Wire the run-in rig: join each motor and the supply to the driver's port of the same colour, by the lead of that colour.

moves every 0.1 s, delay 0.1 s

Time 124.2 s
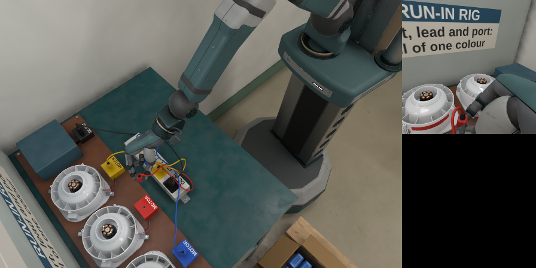C558 R459695336496580440400500507000t514536624i517558625m507545563e540591402

R500500500
hold
R500501499
R500505494
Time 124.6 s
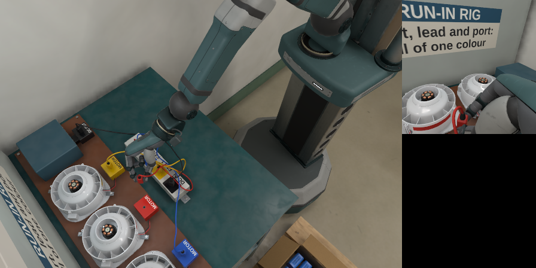C558 R459695335495580440400500507000t514536624i517558625m507545563e540591402

R500510487500499500500
R499517482500498500500t508533484i506468483
R500523480499498500500t505534483i506467482
R500524483499498500500
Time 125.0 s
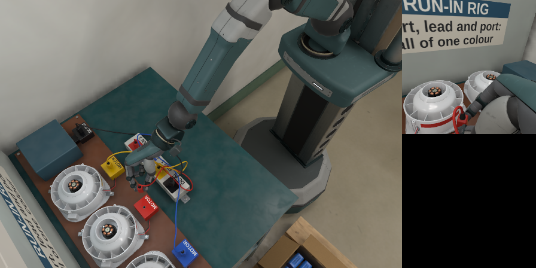C558 R459701329497580440400500505000t514536624i516558625m507545563e538596399

R500523487
R500519492500499500500
R500513497
R500506499
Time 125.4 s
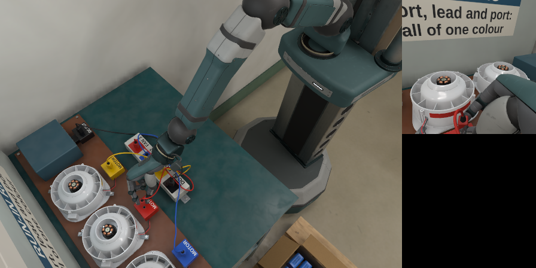C558 R459710324498579439400500503000t510537623i517557625m507545563e535604394

hold
R500500500
hold
hold
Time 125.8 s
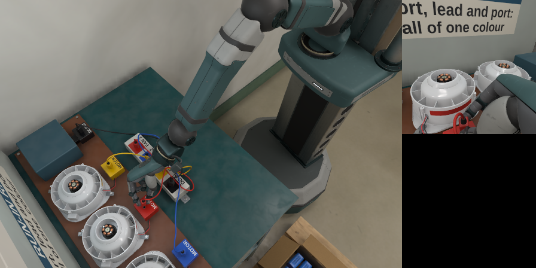C558 R459711324498579439400500503000t507537623i517557625m507545562e534605393

hold
Rt513533485m499496501
hold
hold
hold
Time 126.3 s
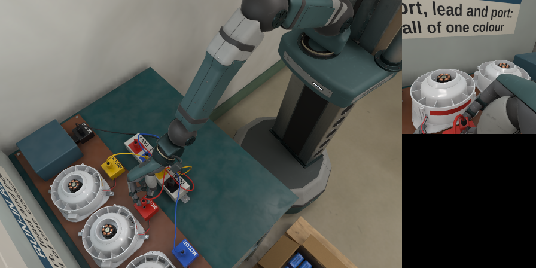C558 R459711324498579439400500503000t506537623i517556625m506541564e534605393

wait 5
R500500500500501499500
R499500500500502497500
R499499499500503495500
R499500499500504493500
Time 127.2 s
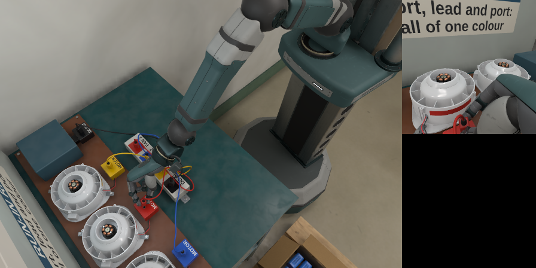C558 R459711324499579439400502504000t506537623i517556625m506541564e534605393

R499500500500505492500
R499500500500506491500
R499500500500506491500
R499500499500505492500
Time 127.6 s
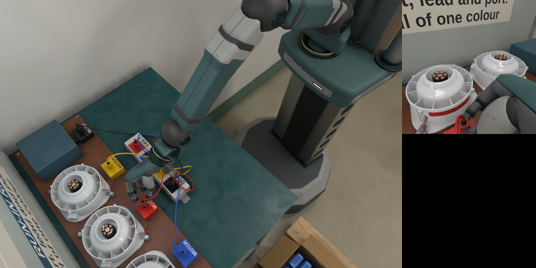C558 R458711324504579439401512510000t506537623i517556625m506541564e534605393

R499500500500504494500
R499499500500503495500
R499500500500503496500
hold
